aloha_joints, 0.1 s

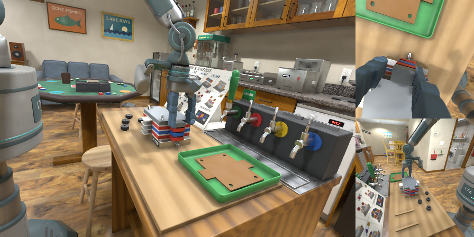R joints 36 51 89 0 40 -122, 532 -359 101, 0 0 -100, -100 6 0, 51. Torso joints 258. Camera 228 -828 295, 53 79 -30, 84 -53 10
[0.621, 0.885, 1.548, -0.004, 0.703, -2.127, 0.57, 0.258]

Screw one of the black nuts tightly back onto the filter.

[0.624, 0.874, 1.562, -0.001, 0.697, -2.132, 0.57, 0.258]
